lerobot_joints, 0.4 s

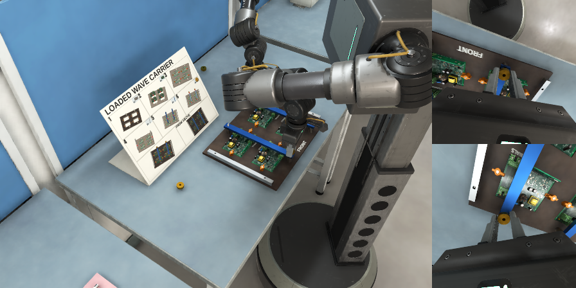R joints 66 44 -108 123 -68 -33 164, 326 -278 63, 0 0 -100, -1 100 0, 26. L joints 72 -15 -127 118 -69 -30 -166, 217 12 63, 0 0 -100, 49 87 -1, 22. Torso joints 919. Base. Camera 476 909 1049, 0 -69 -73, -100 1 -1
{"right_j1.pos": 65.8, "right_j2.pos": 44.3, "right_j3.pos": -108.4, "right_j4.pos": 122.8, "right_j5.pos": -67.9, "right_j6.pos": -33.2, "right_j7.pos": 164.3, "right_grip.pos": 23, "left_j1.pos": 72.1, "left_j2.pos": -15.4, "left_j3.pos": -126.9, "left_j4.pos": 117.7, "left_j5.pos": -68.7, "left_j6.pos": -29.8, "left_j7.pos": -166.0, "left_grip.pos": 20, "t1.pos": 918.5, "forward.pos": 0.0, "left.pos": 0.0, "turn_left.pos": 0.0}

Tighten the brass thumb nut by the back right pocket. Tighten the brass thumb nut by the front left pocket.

{"right_j1.pos": 65.8, "right_j2.pos": 44.4, "right_j3.pos": -108.4, "right_j4.pos": 122.9, "right_j5.pos": -67.9, "right_j6.pos": -33.3, "right_j7.pos": 165.6, "right_grip.pos": 35, "left_j1.pos": 72.0, "left_j2.pos": -15.8, "left_j3.pos": -127.1, "left_j4.pos": 117.8, "left_j5.pos": -68.9, "left_j6.pos": -30.1, "left_j7.pos": -166.6, "left_grip.pos": 34, "t1.pos": 918.5, "forward.pos": -0.1, "left.pos": 0.0, "turn_left.pos": 0.0}
